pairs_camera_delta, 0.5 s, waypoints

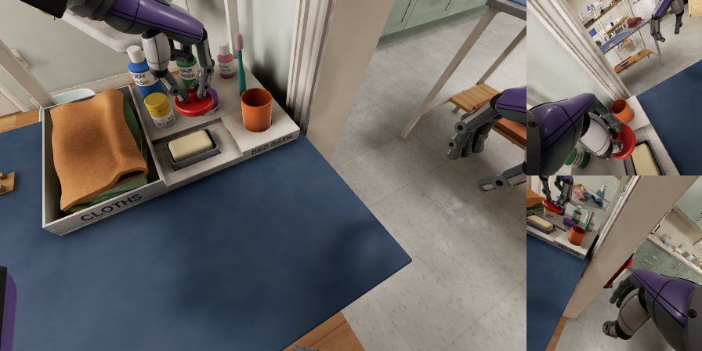R 264 -13 289, 0 56 83, -22 -81 54, 34, tips 15 22 124, 21 71 126, 4 71 125, -12 72 122. L -109 -129 351, -1 56 83, -81 48 -33, 9, tips 15 -33 124, 23 -58 126, 6 -56 125, -10 -43 55. Base. Head 8 56. Camera 355, 0 -56 -83

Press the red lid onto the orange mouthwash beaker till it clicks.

R: position x=+0 y=+0 z=+0 rotation rx=+0.0 ry=-0.1 rz=+0.0 thumb thumb_x=+0 thumb_y=-1 thumb_z=+0 index index_x=+0 index_y=+0 index_z=+0 middle middle_x=+0 middle_y=+0 middle_z=+0 ring ring_x=+0 ring_y=+0 ring_z=+0 | L: position x=+78 y=-30 z=+20 rotation rx=+3.4 ry=+0.8 rz=+2.7 grip=-9 thumb thumb_x=+2 thumb_y=-15 thumb_z=-5 index index_x=-2 index_y=+10 index_z=-3 middle middle_x=+0 middle_y=+6 middle_z=-3 ring ring_x=+0 ring_y=+0 ring_z=+0 | base forward=+0 left=+0 turn_left=+0.0 | head pan=+0.0 tilt=-0.1
